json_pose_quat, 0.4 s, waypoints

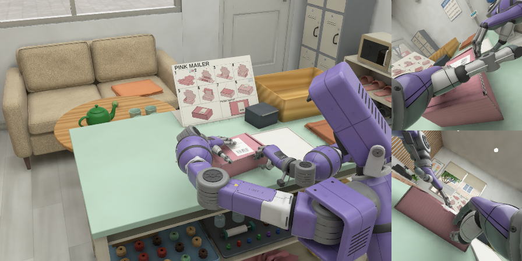R 559 13 872, 71 1 -70, 70 0 71, 17, tips 15 30 124, 20 63 125, 4 62 125, -12 63 122. L 667 132 859, 8 -23 -97, -29 93 -24, 96, tips 122 -1 31, 31 -144 97, 5 -153 102, -18 -142 100. Base. Camera -353 847 1679, 75 -45 -48, -52 -85 -1
{"right": {"position": [0.559, 0.013, 0.872], "rotation": [0.268, 0.650, 0.656, 0.275], "gripper": 0.017, "thumb": [0.015, 0.030, 0.124], "index": [0.020, 0.063, 0.125], "middle": [0.004, 0.062, 0.125], "ring": [-0.012, 0.063, 0.122]}, "left": {"position": [0.667, 0.132, 0.859], "rotation": [0.024, -0.151, 0.981, -0.119], "gripper": 0.096, "thumb": [0.122, -0.001, 0.031], "index": [0.031, -0.144, 0.097], "middle": [0.005, -0.153, 0.102], "ring": [-0.018, -0.142, 0.100]}, "base": [0.000, 0.000, 0.000]}

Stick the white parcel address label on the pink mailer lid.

{"right": {"position": [0.566, 0.014, 0.864], "gripper": 0.018, "middle": [0.004, 0.063, 0.126]}, "left": {"position": [0.667, 0.136, 0.851], "rotation": [0.017, -0.155, 0.983, -0.102], "index": [0.027, -0.145, 0.095], "middle": [0.005, -0.144, 0.111], "ring": [-0.017, -0.138, 0.105]}}
